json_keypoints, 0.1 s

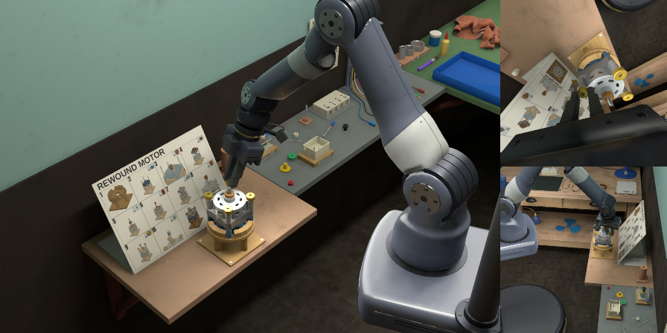R 534 -108 163, 24 26 -94, -74 68 0, 18. Base. Camera 54 1064 1189, 27 -74 -62, -94 -34 -1
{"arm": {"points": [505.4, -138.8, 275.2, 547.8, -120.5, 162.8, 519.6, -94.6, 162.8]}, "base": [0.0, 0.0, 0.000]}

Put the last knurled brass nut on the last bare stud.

{"arm": {"points": [505.9, -138.8, 273.9, 553.1, -124.9, 161.5, 515.3, -90.1, 161.6]}, "base": [0.0, 0.1, 0.000]}
